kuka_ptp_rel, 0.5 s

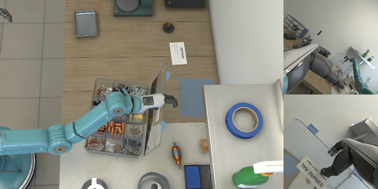R joints 65 36 4 66 -3 -60 18, 666 -630 1119, 41 -36 -84, 63 -55 55, 61, tips 15 7 124, 21 83 125, 4 83 125. L joints 35 47 -19 127 -84 36 -121, 434 81 1165, -21 -98 -5, -97 21 -8, 96, tips 15 12 123, 21 -106 124, 4 -106 125. Torso joints 289. Camera 172 -831 2501, 31 20 -93, 67 -74 7

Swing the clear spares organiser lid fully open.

R: PTP_REL {A1 5.89, A2 0.12, A3 -1.46, A4 -13.43, A5 -0.36, A6 8.72, A7 -1.37}
R: GRIP(58.6)
L: PTP_REL {A1 0.04, A2 -0.03, A3 -0.05, A4 -0.01, A5 -0.06, A6 0.00, A7 0.04}
